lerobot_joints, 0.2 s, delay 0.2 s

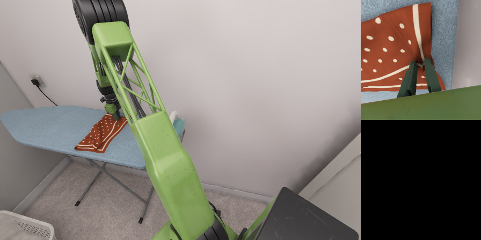R joints 10 40 102 0 37 -46, 847 -135 878, 1 0 -100, 59 -81 0, 19. Torso joints 580. Base. Camera 0 134 1513, 55 -55 -63, -71 -71 0
{"j1.pos": 9.7, "j2.pos": 40.2, "j3.pos": 102.4, "j4.pos": 0.0, "j5.pos": 37.0, "j6.pos": -46.1, "grip.pos": 18, "t1.pos": 580.2, "forward.pos": 0.0, "left.pos": 0.0, "turn_left.pos": 0.0}

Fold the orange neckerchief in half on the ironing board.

{"j1.pos": 9.4, "j2.pos": 40.3, "j3.pos": 103.1, "j4.pos": 0.3, "j5.pos": 36.5, "j6.pos": -46.0, "grip.pos": 10, "t1.pos": 579.9, "forward.pos": -0.1, "left.pos": 0.1, "turn_left.pos": 0.0}
